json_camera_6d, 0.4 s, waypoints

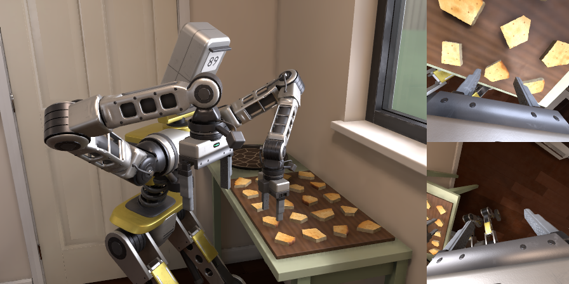R -11 103 769, 2 95 31, -61 25 -75, 110. L 189 223 1227, 2 95 30, 41 27 -87, 72. Base. Camera 650, -2 -95 -31
{"right": {"position": [-0.011, 0.103, 0.769], "rotation": [0.789, 0.177, -0.588, -0.614, 0.253, -0.748], "gripper": 0.110}, "left": {"position": [0.189, 0.223, 1.227], "rotation": [0.914, -0.142, 0.381, 0.406, 0.271, -0.873], "gripper": 0.072}, "base": [0.000, 0.000, 0.000]}

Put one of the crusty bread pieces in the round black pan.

{"right": {"position": [-0.011, 0.103, 0.770], "rotation": [0.789, 0.177, -0.588, -0.614, 0.253, -0.748], "gripper": 0.110}, "left": {"position": [0.188, 0.248, 1.233], "rotation": [0.914, -0.134, 0.383, 0.405, 0.273, -0.872], "gripper": 0.072}, "base": [0.000, 0.000, 0.000]}
